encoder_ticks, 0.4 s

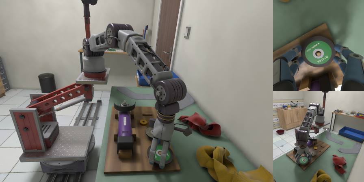R joints 63 70 46 0 63 53, 620 -690 38, 1 -2 -100, -45 -89 2, 88, tips 19 -53 147, 18 51 147, -18 51 147, -18 -51 146. Torso joints 428. Camera 464 -1089 469, 11 91 -41, 99 -9 6
2768,2840,2576,2045,2763,2655,88,19,-53,147,18,51,147,-18,51,147,-18,-51,146,428

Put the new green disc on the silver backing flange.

2768,2829,2583,2045,2767,2655,71,19,-40,147,18,26,146,-18,26,145,-18,-24,144,428
